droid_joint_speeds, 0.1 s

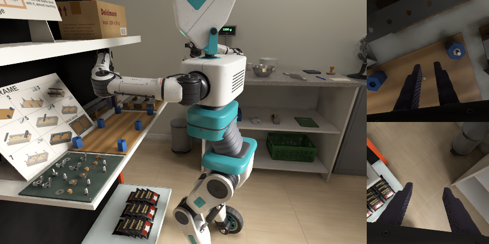R joints 116 80 -85 137 -91 104 -101, 374 -354 132, 41 -20 -89, -44 -90 0, 58. L joints 93 27 -77 74 88 -104 55, 548 163 67, 1 0 -100, 13 -99 0, 24. Torso joints 313. Base. Camera -311 896 435, 46 -79 -40, -87 -50 -1

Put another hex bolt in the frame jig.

[0.01, -0.01, 0.00, -0.01, 0.01, 0.01, 0.00, 0.55, -0.11, 0.71, 0.12, 0.72, 0.07, -0.07, 0.00, 0.81, -0.005, 0.000, 0.000, 0.00]
